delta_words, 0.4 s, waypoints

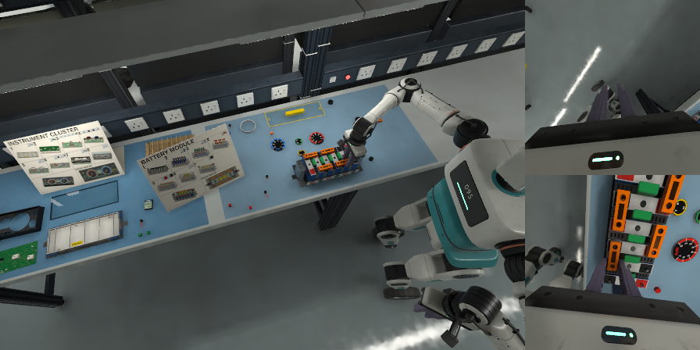R 374 1145 705, -1 100 0, -27 0 96, 28. L 457 940 45, 0 100 0, -88 0 48, 22. Base. Camera 2004, -3 87 48, 100 3 0

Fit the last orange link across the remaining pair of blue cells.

R right 1 up 14 away 2 L right 0 B500500500
